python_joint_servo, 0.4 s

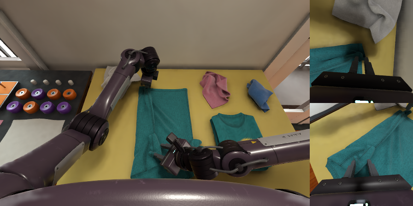R joints 69 55 -125 138 0 -44 66, 290 -23 836, 38 53 -76, 81 -58 0, 35. L joints 45 -5 -22 55 -50 -87 149, 636 37 836, 22 8 -97, 96 -19 20, 18. Torso joints 720. Base. Head 0 56. Camera 126 -2 1418, 56 0 -83, 0 -100 0
right.servo_j([1.201, 0.951, -2.185, 2.409, 0.001, -0.776, 1.155])
right.gripper.move(0.035)
left.servo_j([0.778, -0.095, -0.377, 0.962, -0.864, -1.518, 2.609])
left.gripper.move(0.018)
torso.move(0.720)
base.move(0.000, 0.000, 0.000)
head.move(0.000, 0.979)

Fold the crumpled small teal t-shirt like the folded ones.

right.servo_j([1.334, 1.063, -2.112, 2.468, -0.356, -0.693, 1.391])
left.servo_j([0.766, -0.137, -0.280, 1.035, -0.970, -1.623, 2.534])
left.gripper.move(0.028)
